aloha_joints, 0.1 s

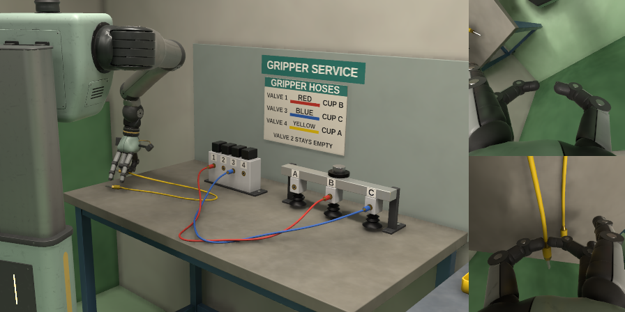R joints 86 -4 -123 65 -55 17 -15, 526 50 48, -11 8 -99, -99 2 11, 2, tips 0 -12 128, 23 79 145, 0 8 131, -23 79 145. L joints 98 88 -98 128 -83 0 64, 382 401 232, 9 -9 -99, -40 91 -12, 21, tips 0 20 129, 23 -101 130, 0 -19 131, -23 -103 129. Torso joints 876. Base. Camera -1258 -938 645, 92 30 -25, 31 -95 0
[1.704, 1.535, -1.702, 2.236, -1.440, 0.006, 1.118, 0.17, 0.000, 0.020, 0.129, 0.023, -0.101, 0.130, 0.000, -0.019, 0.131, -0.023, -0.103, 0.129, 1.492, -0.073, -2.142, 1.128, -0.968, 0.289, -0.268, 0.02, 0.000, -0.012, 0.128, 0.023, 0.079, 0.145, 0.000, 0.008, 0.131, -0.023, 0.079, 0.145, 0.876, 0.000, 0.000, 0.000]

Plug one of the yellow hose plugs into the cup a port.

[1.704, 1.536, -1.702, 2.237, -1.440, 0.006, 1.117, 0.17, 0.000, 0.020, 0.129, 0.023, -0.103, 0.129, 0.000, -0.018, 0.131, -0.023, -0.102, 0.129, 1.510, -0.073, -2.124, 1.150, -0.986, 0.287, -0.245, 0.00, 0.000, -0.005, 0.125, 0.023, 0.078, 0.145, 0.000, -0.005, 0.123, -0.023, 0.078, 0.145, 0.876, 0.000, 0.000, 0.000]
